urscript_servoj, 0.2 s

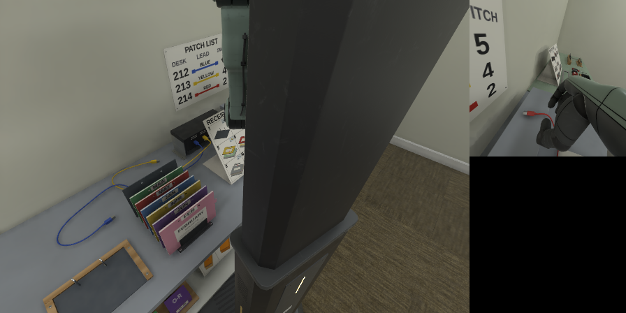R joints 32 22 78 -19 -57 57, 658 -400 1014, 39 0 -92, 19 -98 8, 16, tips 22 31 128, 23 80 130, 8 52 89, -13 49 79. Torso joints 832. Base. Camera -260 237 1552, 63 -39 -67, -53 -85 0
servoj([0.5652, 0.3858, 1.3640, -0.3249, -0.9975, 1.0028])
rq_move(220)
set_thumb([0.022, 0.031, 0.128])
set_index([0.023, 0.080, 0.130])
set_middle([0.008, 0.052, 0.089])
set_ring([-0.013, 0.049, 0.079])
set_torso([0.832])
set_base([0.000, 0.000, 0.0000])

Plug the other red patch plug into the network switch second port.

servoj([0.5627, 0.4111, 1.2890, -0.3834, -0.9639, 1.2005])
rq_move(216)
set_index([0.023, 0.082, 0.131])
set_middle([0.008, 0.052, 0.090])
set_ring([-0.013, 0.049, 0.080])
set_base([0.000, 0.000, -0.0001])
